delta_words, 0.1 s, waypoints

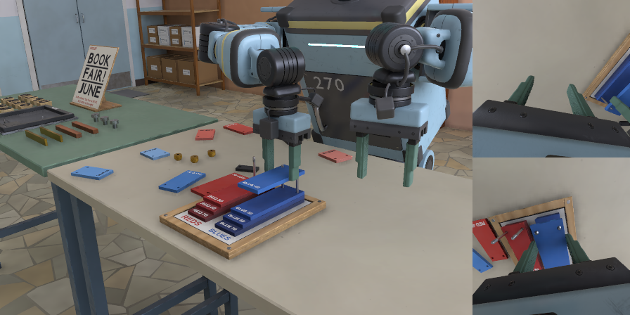R 76 344 883, -1 100 1, 68 1 -73, 55. L 234 298 725, -1 100 0, -82 0 58, 66. Base. Camera 434, -2 33 94, 100 5 0

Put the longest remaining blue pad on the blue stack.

R down 21 cw 1 close 15 L right 0 B499500500
